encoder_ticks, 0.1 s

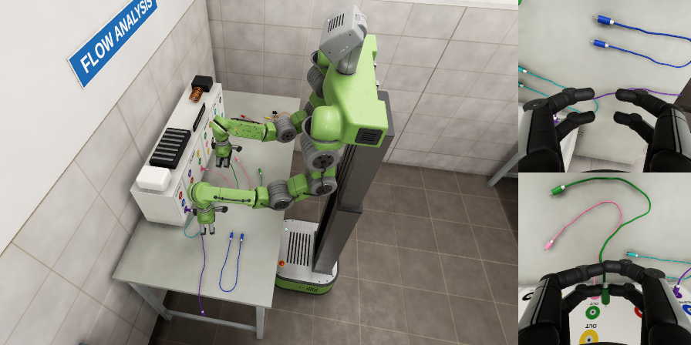R joints -25 -1 55 60 117 150 52, 490 -11 177, 1 0 -100, 0 100 0, 0, tips 15 -6 132, 18 4 131, -18 11 130, -18 -10 130. L joints 16 -11 60 61 126 140 34, 482 316 138, 0 0 -100, -24 97 0, 26, tips 18 21 130, 18 -21 131, -18 -21 131, -18 21 130. Torso joints 840. Base. Camera 163 896 1284, 11 -62 -78, -98 -17 0
1768,2033,2676,2732,3384,3759,2642,0,15,-6,132,18,4,131,-18,11,130,-18,-10,130,2234,1918,2726,2742,3482,3642,2431,26,18,21,130,18,-21,131,-18,-21,131,-18,21,130,840,0,0,2048

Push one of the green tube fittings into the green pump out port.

1816,2080,2585,2732,3489,3619,2703,0,19,22,102,18,-34,88,-18,-28,92,-18,29,92,2234,1918,2730,2739,3478,3647,2427,26,18,21,130,18,-21,131,-18,-21,131,-18,21,131,838,0,0,2048
